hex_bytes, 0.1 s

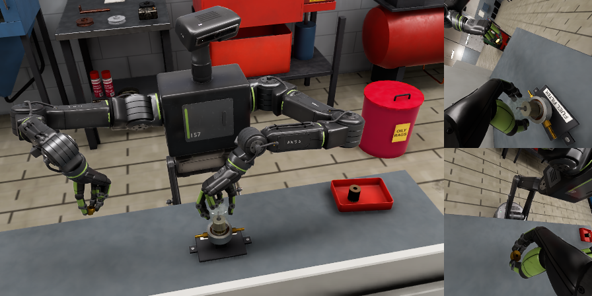R -387 795 807, -9 94 -33, 42 34 84, 17, tips 15 30 124, 24 62 125, 6 62 125, -10 43 56, -22 42 51. L -40 831 816, 5 95 -32, 99 0 14, 47, tips 15 -15 124, 24 -77 125, 6 -78 125, -10 -43 56, -22 -42 51. Base. Camera 967, -2 60 80, 100 4 0

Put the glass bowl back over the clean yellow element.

8047FF802800800800FA98008008008008008008008008008008008008008008008037FC80B800800800AA6800800800800800800800800800800800800800800800800800800
